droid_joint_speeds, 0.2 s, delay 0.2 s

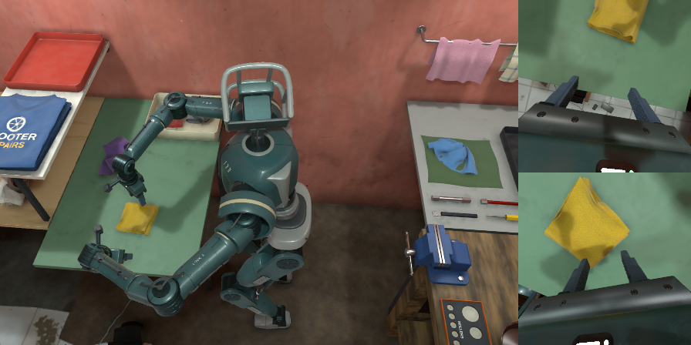R joints 88 11 -97 75 90 -82 13, 503 -9 873, 0 -1 -100, 79 -62 0, 57. L joints 87 55 -97 85 115 -67 -67, 510 247 891, 1 -46 -89, -100 -1 0, 90. Torso joints 365. Base. Camera -60 918 2274, 6 -61 -79, -100 -8 -1

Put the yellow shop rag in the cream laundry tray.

[-0.03, 0.03, 0.00, 0.02, 0.00, 0.05, 0.63, 0.51, 0.00, 0.00, 0.00, 0.00, 0.00, 0.00, 0.00, 0.18, 0.002, 0.000, 0.000, 0.00]
